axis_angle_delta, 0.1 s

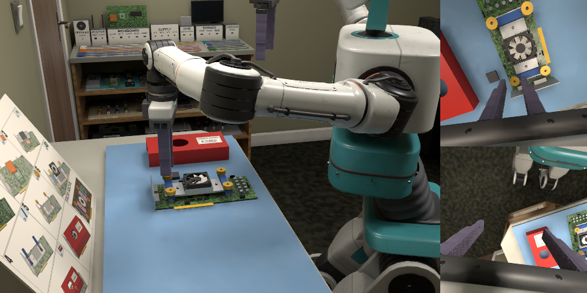R 339 -155 1126, 0 0 -100, 0 100 0, 128. L 497 201 923, 0 0 -100, -26 97 0, 32. Base. Camera 137 1061 1393, 24 -88 -41, -97 -26 0

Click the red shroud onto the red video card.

right position: 0.0 0.0 0.0
left position: 0.1 -2.1 0.9; rotation: 0.00 0.00 1.00 1.5; gripper: 6.8
base: 0.0 0.0 0.0
